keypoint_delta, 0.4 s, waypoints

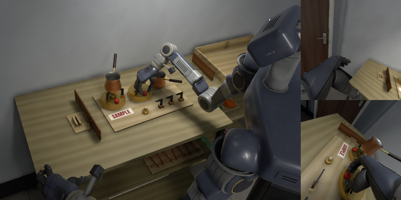R 51 980 1162, 0 100 0, -93 1 -38, 26, tips 15 26 124, 24 67 125, 7 67 125, -10 40 66, -21 39 60. L -188 783 525, -4 62 78, 97 20 -11, 96, tips 15 12 123, 21 -106 124, 4 -106 125, -13 -107 122, -28 -104 102. Base. Camera 1052, 5 67 74, 100 -8 0

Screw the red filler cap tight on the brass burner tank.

R500507500477501514521501485t500504500i500494500m500496500r500500500l501500500 L500500500 B500500500
